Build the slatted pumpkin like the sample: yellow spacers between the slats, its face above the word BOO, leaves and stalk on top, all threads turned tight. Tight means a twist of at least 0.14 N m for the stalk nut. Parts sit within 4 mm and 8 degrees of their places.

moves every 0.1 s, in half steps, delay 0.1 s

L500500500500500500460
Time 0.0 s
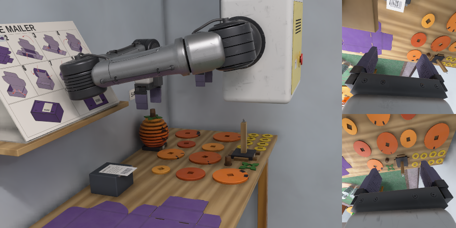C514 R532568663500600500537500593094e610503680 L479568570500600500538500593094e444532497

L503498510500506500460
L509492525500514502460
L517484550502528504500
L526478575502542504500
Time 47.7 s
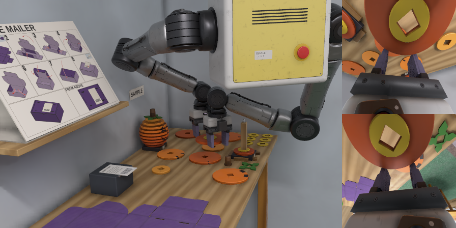C514 R541615602500600499594500535048e618595594 L529614635499600501406500466048e460528616

R578434571e576438605 L583436552
R582452572502500500500e589430593 L588454553
R586472573e604418587 L592472555
R591488577e611408576 L596490558
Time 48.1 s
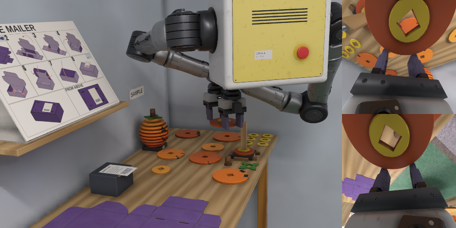C514 R557602614500600499594500535048e634583615 L544602647499600502406500465048e474523624

R588496575e609406560 L594498558
R571498561e583430534 L576502543
R548498546 L556502527498500498500
R522498527 L529502508
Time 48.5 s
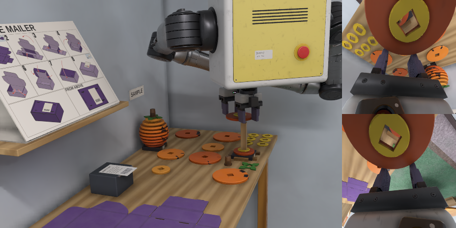C514 R574601627501600499594500535048e654567626 L562601660500600501406500465048e492525629

R506498515
hold
hold
R499498508
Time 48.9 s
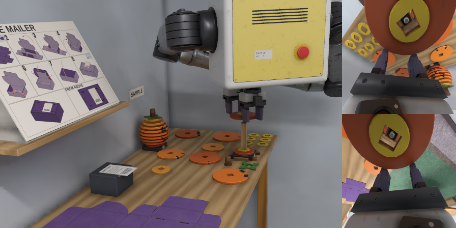C514 R577601630501600499594500535048e658565626 L565601662499600502406500465048e496526630

hold
hold
R499514508 L507518491
R501530508 L507534491
R501536506 L507538489
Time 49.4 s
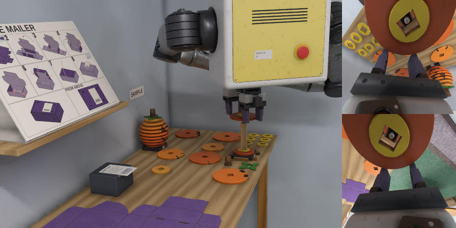C514 R577603630501600499594500535048e658565626 L565603662500600502406500465048e496526629

R499530508 L507532489
R499526510 L505528491
R499526508 L505528491
R499534508 L507536489
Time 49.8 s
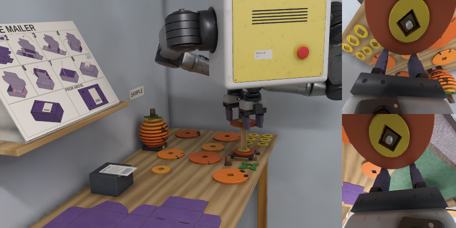C514 R577610630501600499594500535048e658567624 L565610662500600502406500465048e497531629

R499544508 L505548489
R499560508 L505564491
R499572508 L505574491
R499578506 L507580489e528546486
